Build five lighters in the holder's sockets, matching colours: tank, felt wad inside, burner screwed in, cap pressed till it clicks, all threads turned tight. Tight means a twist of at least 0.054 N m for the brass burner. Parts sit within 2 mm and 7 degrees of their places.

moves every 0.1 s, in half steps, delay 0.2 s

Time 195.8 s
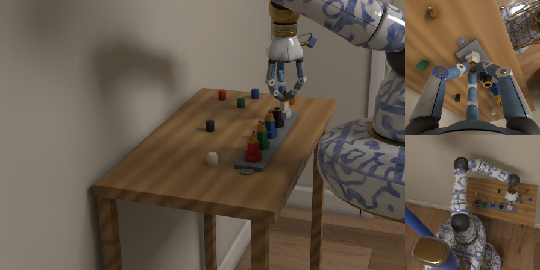C523 R547638643500600500512500401012t500486646i512508646m488507646e525550569

R500500500500394500500t500494500i505502500m495503500
R502500500500392498500t500494500i506503500m495504500e523468509
R500498500500390498500i504502500
R500498500500390500500
R500500500500390500500e529466512
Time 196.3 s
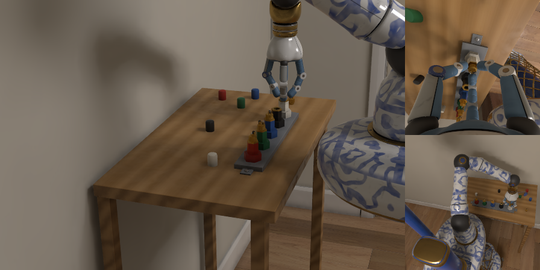C523 R548639643500600500585500447022t500480646i517510646m484509646e530542571

R500500500500392500500i500500501
R500498500500392500500m499500500
R500498500500392500500e533470514
R500500500500390500500
R500500500500390500500
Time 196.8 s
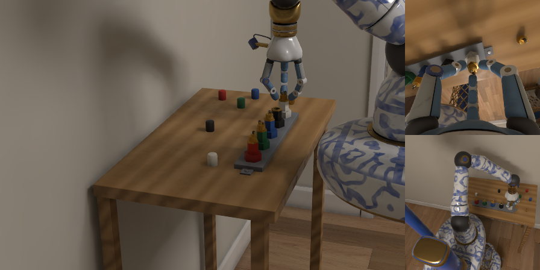C523 R547638643500600500588500547027t500478646i519511647m482511646e539532575

R502498500500392500500
R500498500500392500500e531480516
R500500500500392500500
R500500500500392498500
R500498500500392498500
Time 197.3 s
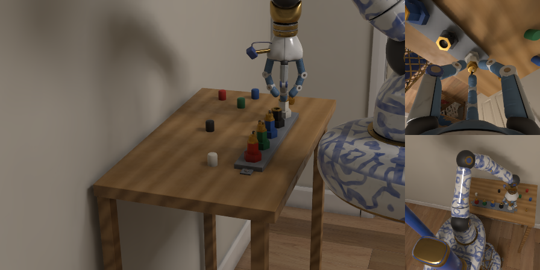C523 R547638643500600500503500600028t500478646i519511647m481511646e549525579

R500500500500392500500
R500500500500392500500
R500498502500392500500e525490515
R500498500500396500500
R500500500500406500500
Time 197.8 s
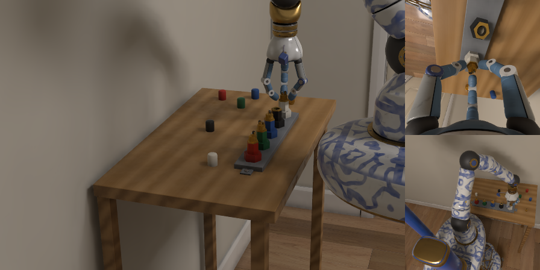C523 R547639643500600500421500562028t500478646i519511647m481511646e558520585

R500500500500442500500
hold
R500500498500498500500
R502500500
hold
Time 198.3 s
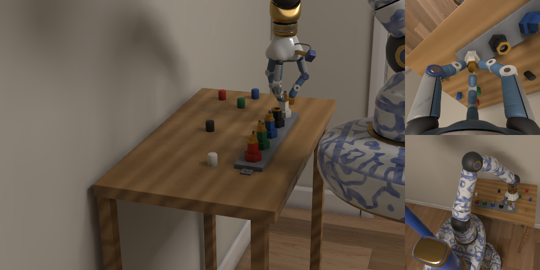C523 R547638643500600500401500490028t500478646i519511647m481511646e563518587

Rt500502500i497498499m502499500
Rt500508500i492496499m506496500
Rt500511500i491495500m510494500
Rt500502499i497498499m503498499
R500500500500504500500t500507496i489494494m510494494
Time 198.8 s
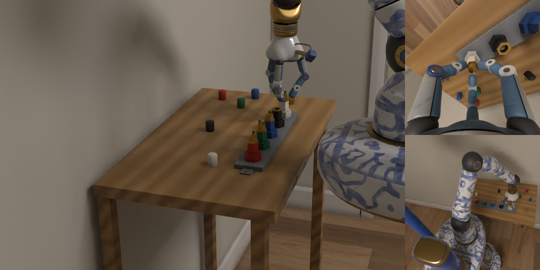C523 R547638643500600500401500490023t500481646i516510646m482510646e563518587

R500500500500512500500t500512492i482490488m516491489
R500500500500524500500t500513494i484491490m515492491
R500498500500548500500t500511495i486491492m513493493
R500498500500570500500m514493493
R500500500500590500500t500512494i485490490m515492491
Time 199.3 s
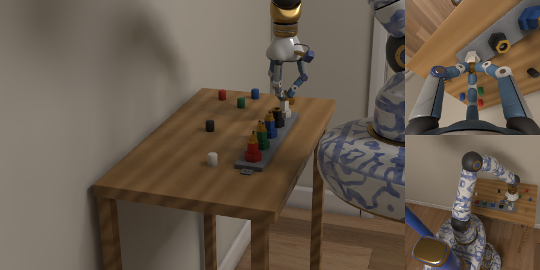C523 R548639643500600500400500500011t500486645i511507645m488506645e562519587

R500500500500602500500t500514492i482489488m517491489e467512484
R500500500500608500500t500516491i480488486m519489487
R500500500500608500500i480487486
R502500502500608500500e465518482
R500500500500608502500
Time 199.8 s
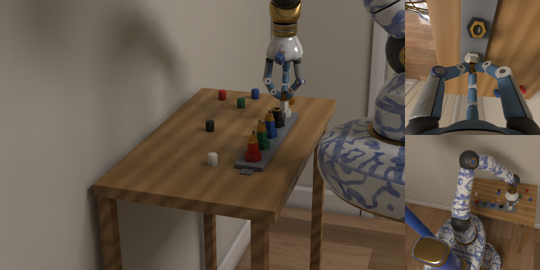C523 R547638643500600500435500576010t500487645i511507645m488506645e555521583

R500500500500610502500
R502500500500610500500e463526480
R500500500500608500500
R500500500500608500500
R502500500500608500500e463532482
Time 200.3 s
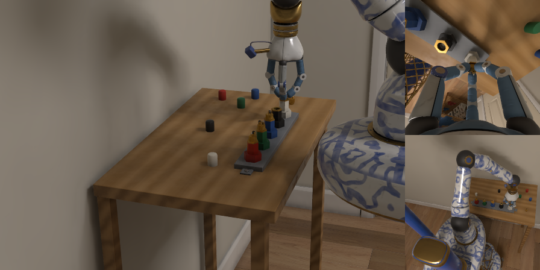C523 R548639643500600500534500594010t500487645i511506645m488506645e546527578

R500500500500608500500
R500500500500608500500
R500500500500608500500
R500500500500608500500e467536486
R500500500500608500500
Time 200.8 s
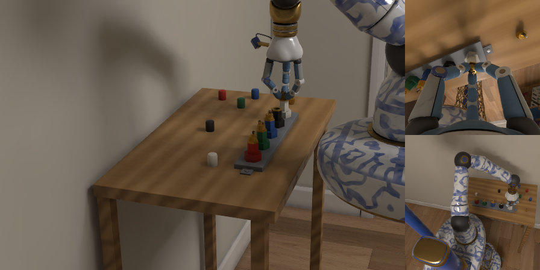C523 R548639643500600500598500518010t500487645i511506645m488506645e536535574

R500502500500608500500
R500500500500610500500e473538490
R500500500500608500500
R500500500500604500500
R502500500500582500500e484528493
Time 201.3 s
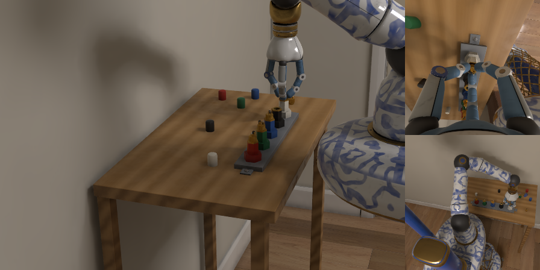C523 R548639643500600500565500424010t500487645i511506645m488506645e528545570

R500500500500554500500
R500500500500528500500
Ri481486485m518490488
hold
hold
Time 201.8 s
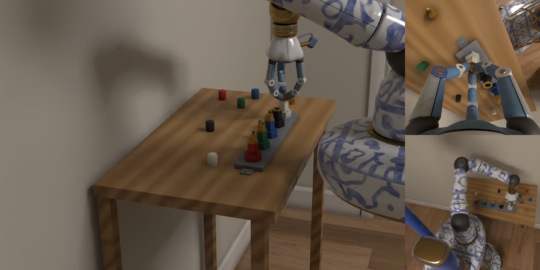C523 R548639643500600500505500400010t500487645i511506645m488506645e524551569

Rt500508496i490493494m510495495
R500500500500496500500t500501500i500500501m501500500
R500500500500478500500t500499500i501501500m499501500
R500498500500454500500t500499500i501501500m499501500
R500498502500426500500t500498499i501501499m499501499e512480503
R500500502500404500500t500497499i502501499m498501499
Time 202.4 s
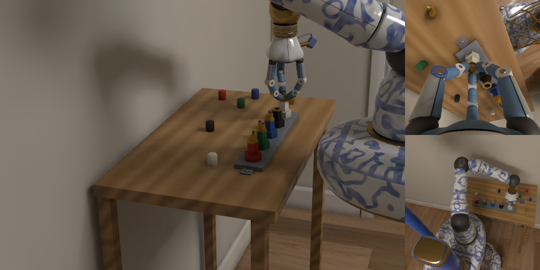C523 R548639643500600500513500401013t500485646i512507646m487507645e525550569

R500500500500394500500t500497500i503501500m497502500
R502498500500390500500i503501500m498501500e522464507
R500498500500390500500
R500500500500390500500t500498501i503501501m498501501
R500500500500392500500t500497501i503501501m498502501
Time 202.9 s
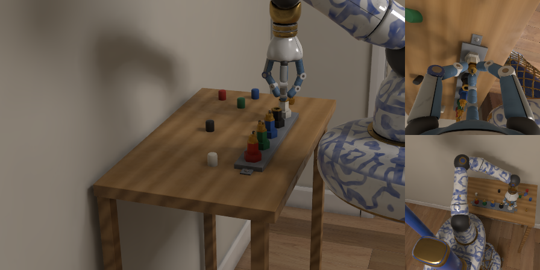C523 R548639643500600500585500447020t500482645i515509645m484509645e530542571

R500498500500392500500i503501501e529468510
R500498500500392500500i502501501m498502501
R500500500500390500500
R500500500500390500500t500499500
R500500500500392500500e531474514
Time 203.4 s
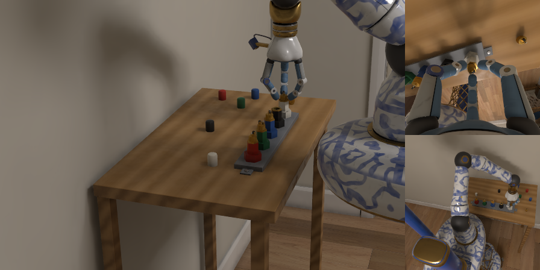C523 R548639643500600500588500547026t500479646i518510646m482510646e538533575

R500498500500392500500
R500498500500392500500
R500500500500392500500
R500500500500392500500e531482516
R500498500500392500500
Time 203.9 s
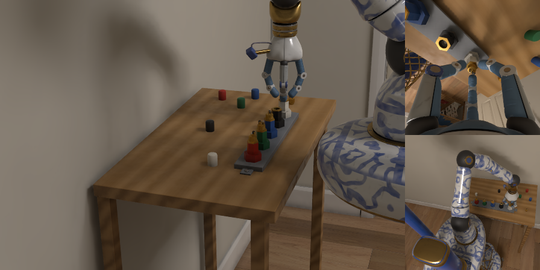C523 R547639643500600500503500600028t500478646i519510647m481511646e548525580

R502498500500392500500
R502500500500392500500
R500500500500392500500
R498500500500392500500e523490513
R500500500502398500500
